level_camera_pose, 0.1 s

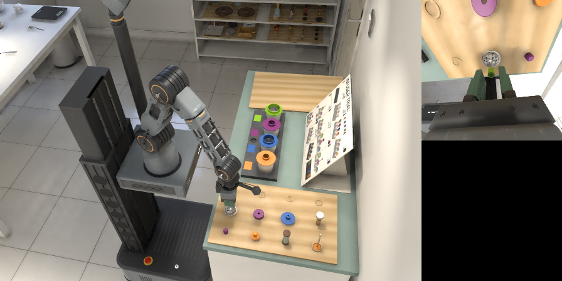R -18 1177 787, 0 100 0, -14 0 -99, 28. Base. Camera 1268, -6 73 68, 100 8 0
R496794447500600500486500401028 B500500500

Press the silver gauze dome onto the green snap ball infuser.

R496797447
